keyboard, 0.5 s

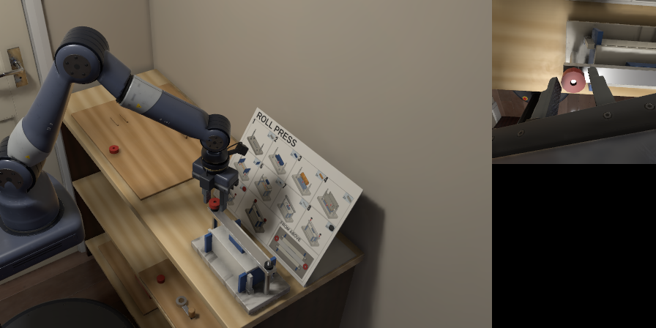R -38 972 1023, 0 100 1, 83 0 -56, 41. Base. Camera 1122, 3 63 77, 100 -4 0

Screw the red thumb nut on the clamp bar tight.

> q43
